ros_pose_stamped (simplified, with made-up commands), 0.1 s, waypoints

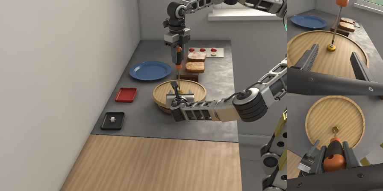R 532 34 1084, 0 0 -100, -54 -84 0, 33. L 512 108 957, 14 -97 -18, -99 -15 1, 70. Base. Camera 299 1350 1686, 25 -83 -50, -97 -25 -7
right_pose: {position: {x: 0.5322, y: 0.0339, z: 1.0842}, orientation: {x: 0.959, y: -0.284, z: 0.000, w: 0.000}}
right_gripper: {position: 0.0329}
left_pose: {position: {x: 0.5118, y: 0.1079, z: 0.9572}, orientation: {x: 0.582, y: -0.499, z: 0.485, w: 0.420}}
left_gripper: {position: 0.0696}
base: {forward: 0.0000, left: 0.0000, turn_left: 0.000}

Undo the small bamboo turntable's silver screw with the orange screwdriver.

right_pose: {position: {x: 0.5305, y: 0.0331, z: 1.0822}, orientation: {x: 0.805, y: -0.593, z: 0.000, w: 0.000}}
right_gripper: {position: 0.0230}
left_pose: {position: {x: 0.5115, y: 0.1080, z: 0.9568}, orientation: {x: 0.582, y: -0.502, z: 0.484, w: 0.418}}
